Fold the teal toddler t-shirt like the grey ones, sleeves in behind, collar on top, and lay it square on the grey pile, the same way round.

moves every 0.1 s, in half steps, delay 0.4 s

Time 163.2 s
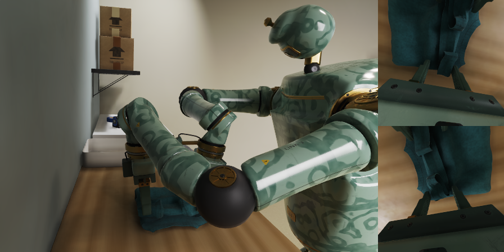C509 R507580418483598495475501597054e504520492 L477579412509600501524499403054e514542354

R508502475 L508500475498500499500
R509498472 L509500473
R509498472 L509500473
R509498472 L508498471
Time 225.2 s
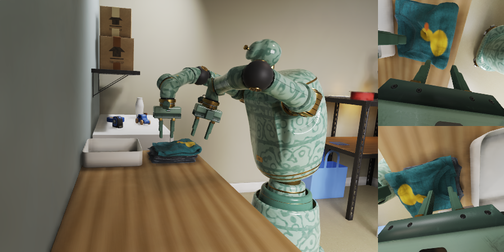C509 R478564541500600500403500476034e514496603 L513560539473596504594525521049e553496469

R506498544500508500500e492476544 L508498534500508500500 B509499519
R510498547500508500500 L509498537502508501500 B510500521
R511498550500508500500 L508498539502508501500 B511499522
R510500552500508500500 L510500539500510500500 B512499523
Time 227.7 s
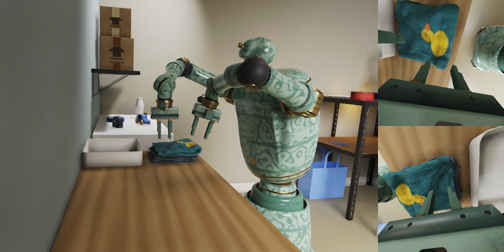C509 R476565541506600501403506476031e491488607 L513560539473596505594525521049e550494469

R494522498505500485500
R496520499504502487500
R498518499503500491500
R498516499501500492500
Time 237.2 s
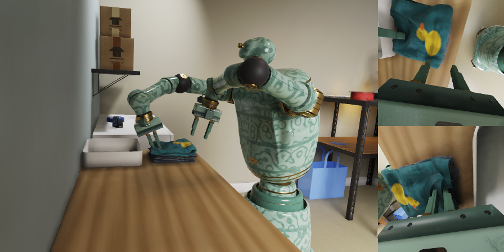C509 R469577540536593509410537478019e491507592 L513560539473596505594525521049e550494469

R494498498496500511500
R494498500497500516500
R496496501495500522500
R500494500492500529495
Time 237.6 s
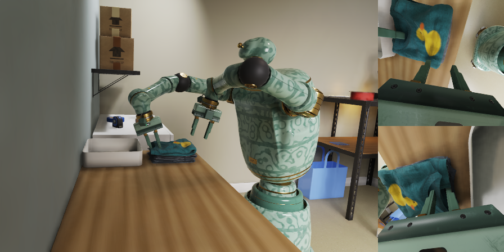C509 R468577540531595508408532477031e490505594 L513560539473596505594525521049e550494469

R500494500491500533500
R500494500491500533500
R496494499492500531500
R491494497491500527496e506468513
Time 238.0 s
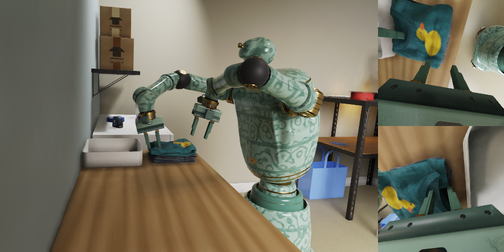C509 R467576540516599505404517477026e489500599 L513560539473596505594525521049e550494469

R489496496494500519500e505480504
R491498497496500513500
R488500498
R486498497
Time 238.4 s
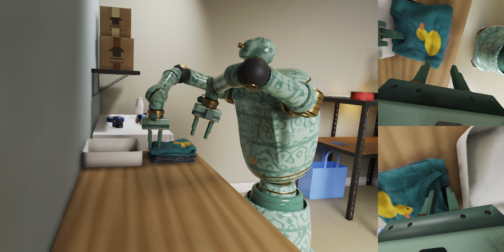C509 R466575540494600499403494476022e490493604 L513560539473596505594525521049e550494469

R488496498
R491492497
R494482498
R500468500502500501508
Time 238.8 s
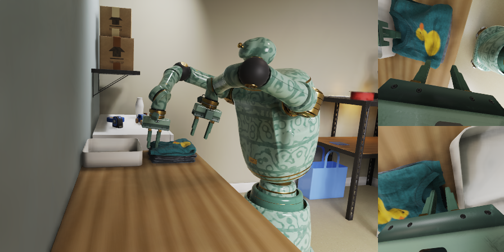C509 R463575539488599497404488476022e490492604 L513560539473596505594525521049e550494469

R506452502
R509442503500500500510
R515438505501500498500
R519440506501500496510
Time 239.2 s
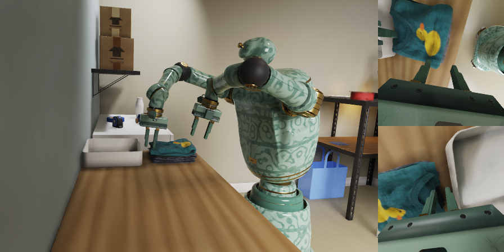C509 R461572539488599497404488476030e490491604 L513560539473596505594525521049e550494469

R523444506502500494500
R525452506503500492500
R518470504502500494500
hold
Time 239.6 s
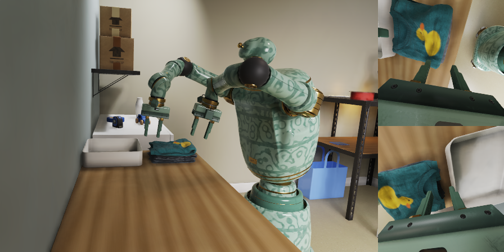C509 R464560539489599498404489476050e493484606 L513560539473596505594525521049e550494469

hold
hold
hold
hold
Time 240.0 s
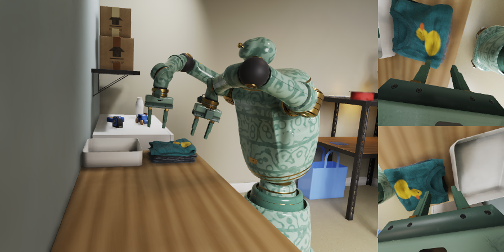C509 R467553540493600498403493476050e494481607 L513560539473596505594525521049e550494469

R497494508500502500505 L496498505499500497494
R496488513500502500509 L489498509499500496500
R494484519500504500500 L483496513499498491500
R493482521500506500505 L480496515499498489500
R492480525498506499500 L476498515499498489500
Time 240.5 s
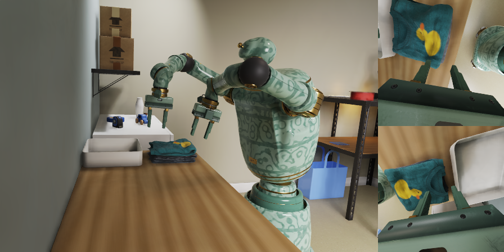C509 R467553540493600499403493477056e494481608 L513560540474596504595525521043e549494469

R492478529498506499504 L473500518499500489500
R495478534500508500500 L470502520498500487500
R496478537500508500505 L470504520498498487500
R495476540500508500500 L471510518498498487500
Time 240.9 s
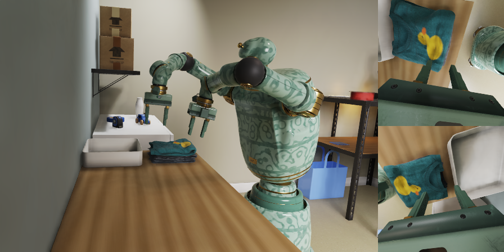C509 R466550545493600498402493480064e494479612 L508560542481598503596518522043e546494474

R496476543500508500505 L471516518498498487500
R497476546500510500500 L476520515498498487500
R499478546500510500504 L481522513498498487500
R503478549500510500500 L487524508499498491500
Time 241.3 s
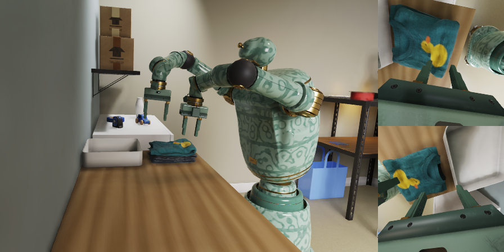C509 R464545552493600498401493486073e495476619 L502561546490600502597509522043e541496482

R503480549500510500505e503502549 L492524506
R504480550500510500500e499512554 L497522503498500499500
R505482548500510500504e499514552 L497518501
R505482548500510500500e506506546 L500520500500500500500
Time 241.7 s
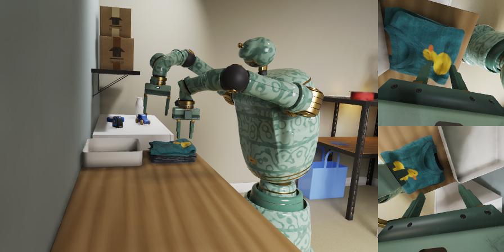C509 R464541562493600498401493492082e497474628 L497565549500600500597500524043e538500489

R506484546500510500505e507506542 L502524501
R504484544500508500500e507508542 L502526501
R507486542500508500505e507510542 L500524500
R508486540500508500500e509506537 L502522501
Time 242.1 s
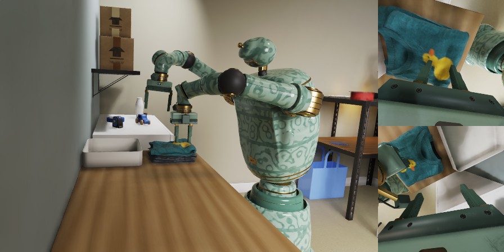C509 R465537572493600498400493500091e497476639 L497570549500600500597500524043e537503490

R507488536500508500504e506512534 L502520501
R506490532501506498500e504514531 L500514500
R505494529501506498505e504514527 L500510500
R504494525500504500500
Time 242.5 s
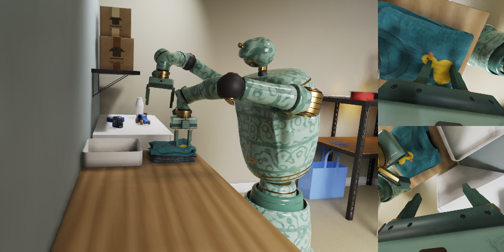C509 R466534581493600498400493506101e499478648 L497575549500600500597500524043e536507490

R504494520500504500500
R503494511
hold
hold
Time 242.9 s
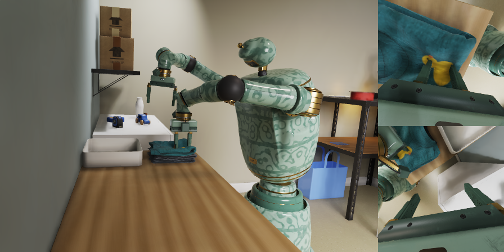C509 R467533587493600498401493510110e500480654 L497578550500600500597500524043e536508490

hold
hold
R502500501 L502496501
L502490501
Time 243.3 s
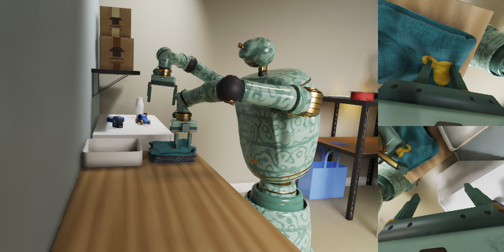C509 R468532588494600498401494511110e501480655 L497577549500600500597500524043e536508490

L500480500
L500470500
L500460500
L502456501500500500506
L501458498
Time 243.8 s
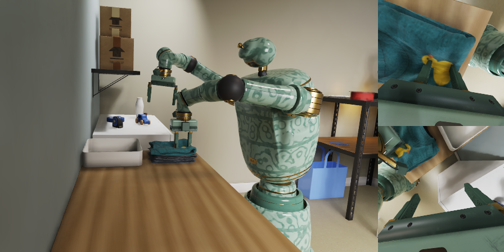C509 R468532588494600498401494511110e501480655 L497576550500600500597500524043e536507490

L501462496500500500507
L503464492
L504462489500500500507
L503460484
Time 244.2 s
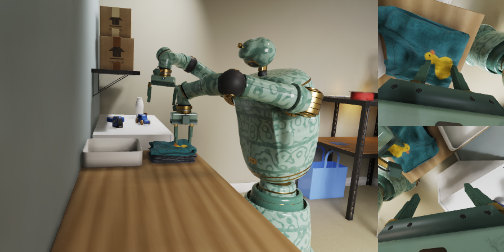C509 R468532588494600498401494511110e501480655 L497567549500600500597500524049e537502490

L504460480500500500506
L505460478
L506460475500500500507
L505460472
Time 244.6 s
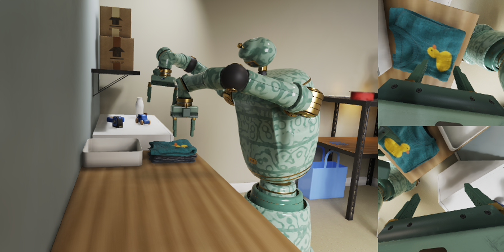C509 R468532588494600498401494511110e501480655 L497560547500600500597500524064e539497488

L506462468500500500507
L507464466
L508464465500500500506
L506466464
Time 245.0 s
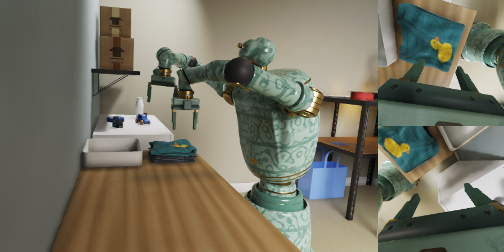C509 R468532588494600498401494511110e501480655 L498551542500600500597500524077e542492484

L506468464500500500507
L506470464
L508472465498500499507
L507474466
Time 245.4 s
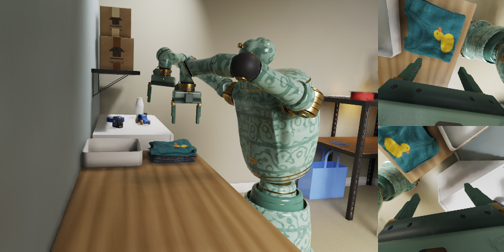C509 R468532588494600498401494511110e501480655 L499544535500600500597500524090e546488478

L506478468501500498506
L506480470
L505482472500500500500
L503488484
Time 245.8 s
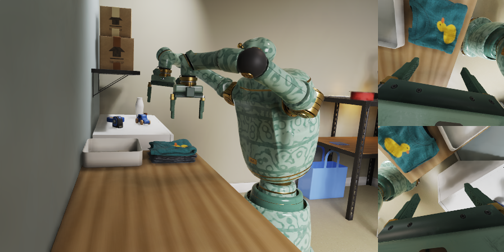C509 R468532588494600498401494511110e501480655 L500538527500600500597500524104e550486474

L502494494
L502498501
hold
hold
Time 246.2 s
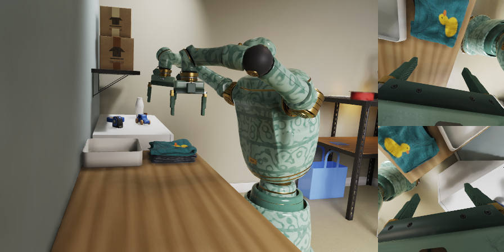C509 R468532588494600498401494511110e501480655 L501535522500600500597500524110e552485471

hold
hold
hold
hold
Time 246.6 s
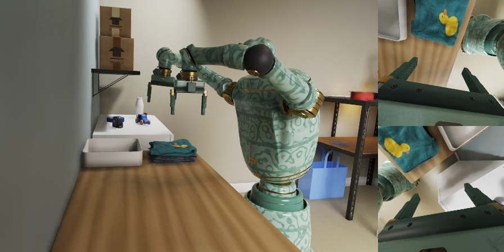C509 R468532588494600498401494511110e501480655 L501535522500600500597500524110e552484471

hold
hold
hold
hold
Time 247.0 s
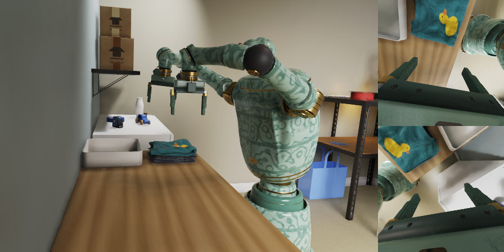C509 R468532588494600498401494511110e501480655 L501535522500600500597500524110e552484471

done
